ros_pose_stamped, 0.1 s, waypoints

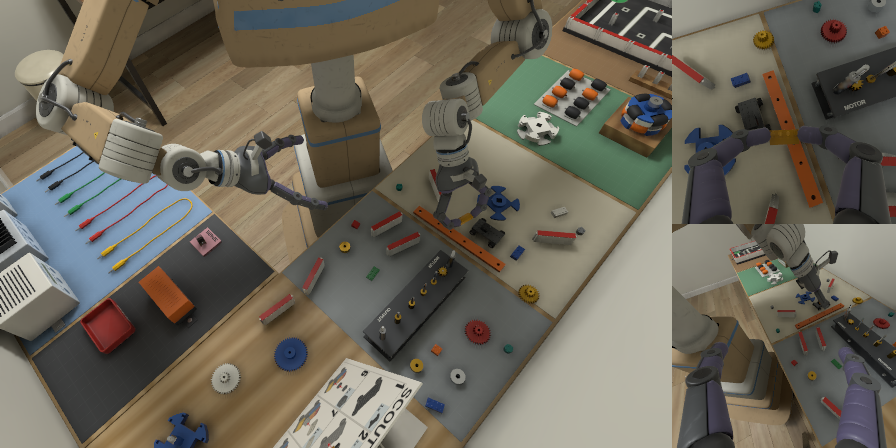R 304 -118 239, -15 82 -55, 98 8 -16, 126, tips 0 -74 146, 0 74 147. L 399 185 71, 49 14 -86, 26 -97 0, 27, tips 0 22 130, 0 -21 130. Base. Camera 811 -135 865, -52 6 -85, 23 97 -8
right_pose: {position: {x: 0.3038, y: -0.1178, z: 0.2393}, orientation: {x: -0.622, y: -0.622, z: -0.268, w: 0.393}}
right_gripper: {position: 0.1261}
right_thumb: {thumb_x: 0.0000, thumb_y: -0.0744, thumb_z: 0.1461}
right_index: {index_x: 0.0000, index_y: 0.0736, index_z: 0.1467}
left_pose: {position: {x: 0.3986, y: 0.1846, z: 0.0711}, orientation: {x: -0.956, y: -0.126, z: -0.261, w: 0.037}}
left_gripper: {position: 0.0273}
left_thumb: {thumb_x: 0.0000, thumb_y: 0.0224, thumb_z: 0.1300}
left_index: {index_x: 0.0000, index_y: -0.0215, index_z: 0.1305}
base: {forward: 0.0000, left: 0.0000, turn_left: 0.000}

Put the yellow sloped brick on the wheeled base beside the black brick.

right_pose: {position: {x: 0.3038, y: -0.1164, z: 0.2395}, orientation: {x: -0.622, y: -0.622, z: -0.268, w: 0.392}}
left_pose: {position: {x: 0.3985, y: 0.1853, z: 0.0711}, orientation: {x: -0.956, y: -0.124, z: -0.261, w: 0.037}}
left_gripper: {position: 0.0118}
left_thumb: {thumb_x: 0.0000, thumb_y: 0.0190, thumb_z: 0.1286}
left_index: {index_x: 0.0000, index_y: -0.0159, index_z: 0.1280}
base: {forward: 0.0106, left: -0.0135, turn_left: 0.057}
